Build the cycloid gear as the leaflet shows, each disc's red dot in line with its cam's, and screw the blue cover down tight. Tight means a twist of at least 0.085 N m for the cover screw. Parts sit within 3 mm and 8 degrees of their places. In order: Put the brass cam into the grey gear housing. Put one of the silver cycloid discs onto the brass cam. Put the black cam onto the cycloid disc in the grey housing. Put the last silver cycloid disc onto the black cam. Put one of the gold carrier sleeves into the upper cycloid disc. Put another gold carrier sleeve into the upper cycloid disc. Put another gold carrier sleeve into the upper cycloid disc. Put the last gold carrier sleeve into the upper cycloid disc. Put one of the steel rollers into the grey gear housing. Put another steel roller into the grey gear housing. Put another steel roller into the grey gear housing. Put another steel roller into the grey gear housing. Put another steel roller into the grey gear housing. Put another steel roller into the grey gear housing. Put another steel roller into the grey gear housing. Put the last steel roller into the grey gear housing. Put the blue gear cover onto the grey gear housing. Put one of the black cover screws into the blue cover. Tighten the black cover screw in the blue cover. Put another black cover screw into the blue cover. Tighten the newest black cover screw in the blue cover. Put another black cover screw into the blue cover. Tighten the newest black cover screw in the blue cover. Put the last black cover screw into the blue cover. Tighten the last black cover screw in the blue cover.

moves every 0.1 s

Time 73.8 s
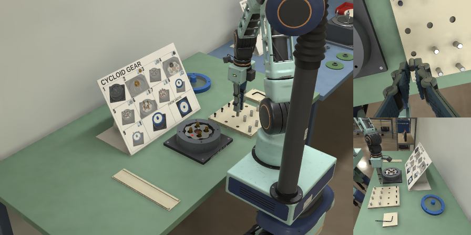C533 R558739635500600501562500578011e566607577

R469475479
R457489471
R451498466
R449500466
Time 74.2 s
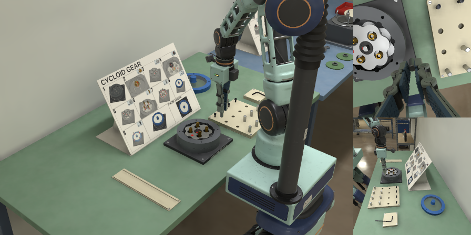C533 R539734623501600500562499578011e563602566

R449500465
R450500465
R453503468
R456509470
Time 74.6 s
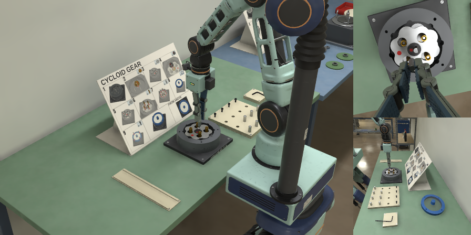C533 R518735608501600500562499578011e557602561

R468515478
R483518489
R494514496
R499507500
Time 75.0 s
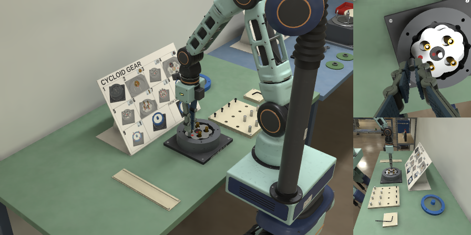C533 R511741604501600500562500578011e551604564

hold
R501500500
hold
R500501500
